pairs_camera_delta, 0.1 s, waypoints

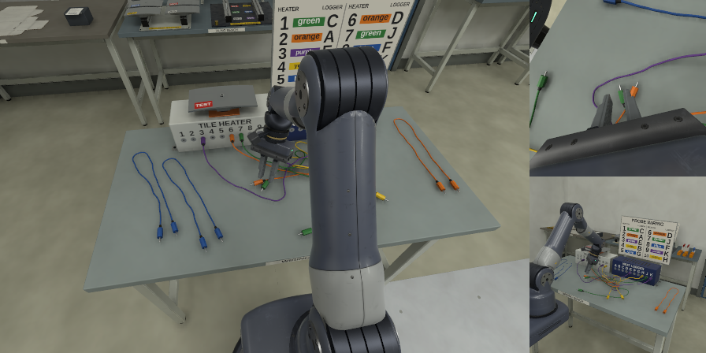R 5 -2 768, -18 84 51, -88 -37 30, 23. Base. Head -9 50. Camera 648, 1 -64 -77

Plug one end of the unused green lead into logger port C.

position x=-9 y=+17 z=+6 rotation rx=-0.2 ry=+0.3 rz=+0.1 grip=-1 | base forward=+0 left=+0 turn_left=+0.0 | head pan=-0.1 tilt=-0.3
